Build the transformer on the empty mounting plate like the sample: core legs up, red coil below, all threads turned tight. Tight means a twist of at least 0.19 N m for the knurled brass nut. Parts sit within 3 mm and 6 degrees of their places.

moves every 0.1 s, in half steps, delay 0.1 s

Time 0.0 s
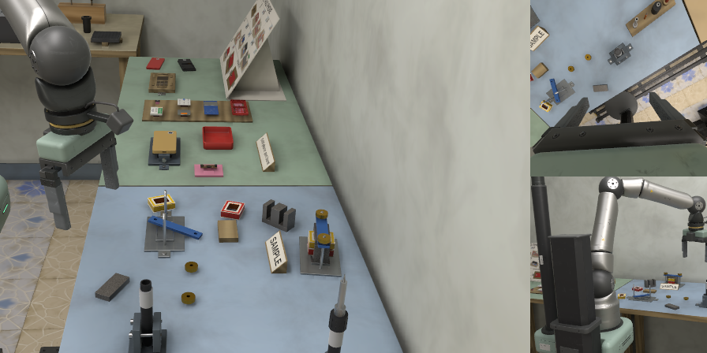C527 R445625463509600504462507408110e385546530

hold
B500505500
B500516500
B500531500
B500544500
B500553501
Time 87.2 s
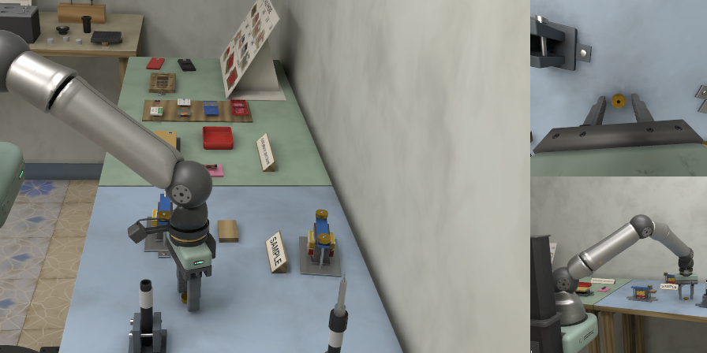C527 R480684486500600500459500591046e401585507

R500498500500500500460
R500500500500500500460
R500500500500500500461
hold
hold
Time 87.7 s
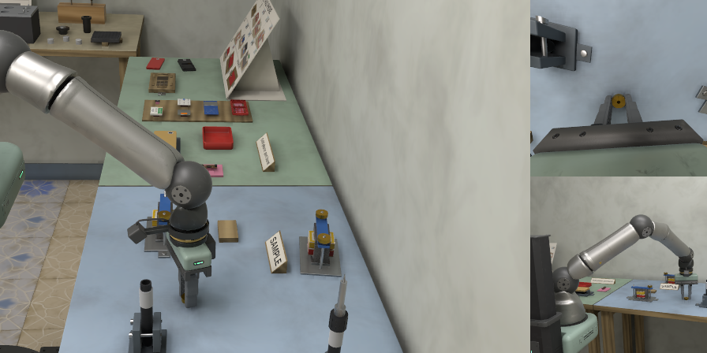C527 R480684485500600500459500591022e401585507

hold
R500484500
R501462502
R498430507500496500500
R495414518500490500500
R487422541500480500500
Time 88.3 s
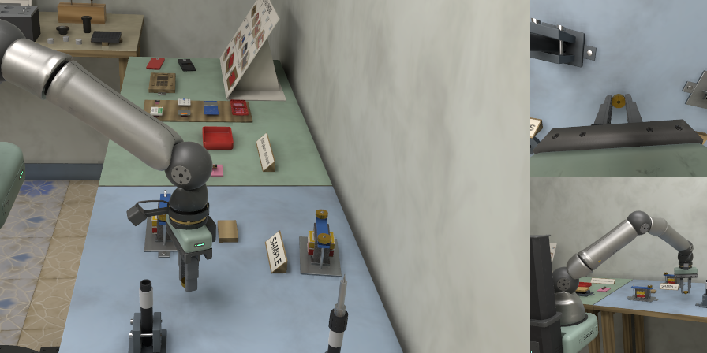C527 R479673487500600500457500590022e399581508

R480444560501468502500e468456518
R479468569501464502500
R479484571500462500500
R480490573500462500500
R478492571500462500500
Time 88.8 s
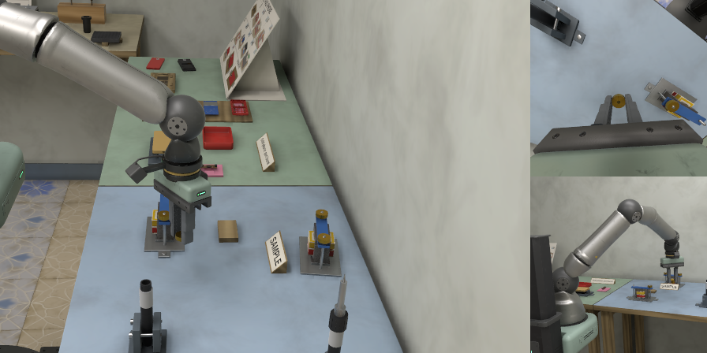C527 R474662504500600499431501572022e392570514

R477492570502462499500
R478492571502462501500
R479492571501464502500
R479492571500464500500
R478490571500462500500e486484515
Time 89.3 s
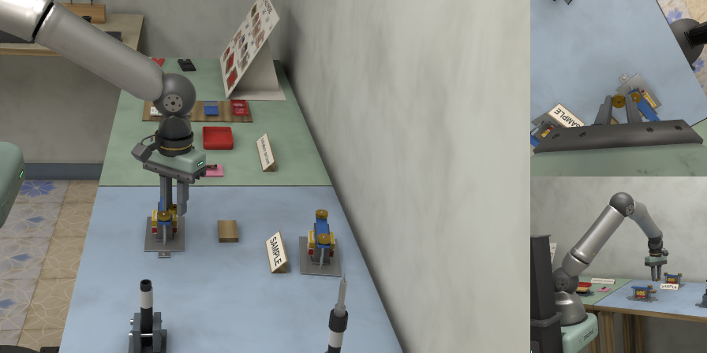C527 R468660524500600500410500543022e387563520

R478490571500462500500
R479492571500462500500
R479494571500462500500
R479502569501464502500
R481512562502468501500
